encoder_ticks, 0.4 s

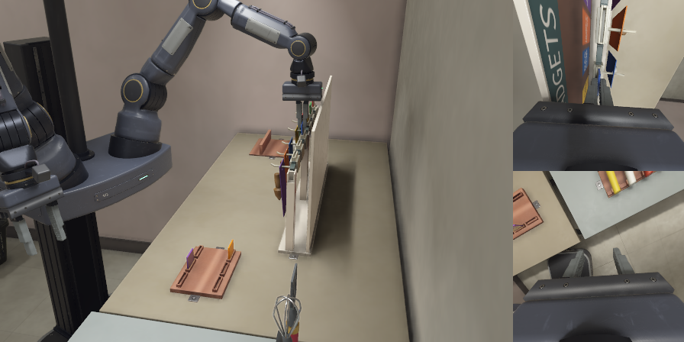R joints 5 8 -24 123 -14 28 -21, 366 -369 222, 25 0 -97, 1 -100 0, 54. L joints 11 29 -6 76 -18 67 -79, 520 390 290, 3 1 -100, -93 -38 -4, 4. Torso joints 567. Base. Camera 1155 -794 717, -51 76 -40, 83 56 0
2108,2137,1772,3451,1888,2361,1812,54,2176,2384,1981,2916,1846,2813,1155,4,567,0,0,2048

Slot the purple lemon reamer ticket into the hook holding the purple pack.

2108,2137,1772,3450,1888,2361,1813,54,2177,2384,1982,2917,1846,2813,1152,22,567,0,0,2048
